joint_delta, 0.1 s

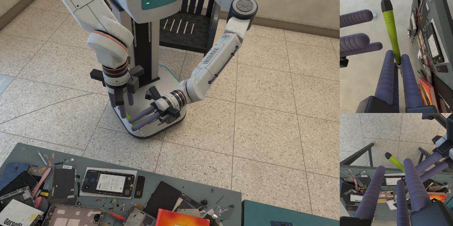R joints 159 35 2 105 -21 -68 23, 557 -403 940, 1 0 -100, -13 99 0, 44. L joints 79 -3 77 66 49 -24 -43, 614 -394 906, 10 -99 -1, -3 0 -100, 18. Torso joints 637. Camera 988 -550 1513, -47 36 -80, 55 84 6

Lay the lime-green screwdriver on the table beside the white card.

R490506503501487506505500 L500500500499500499500482
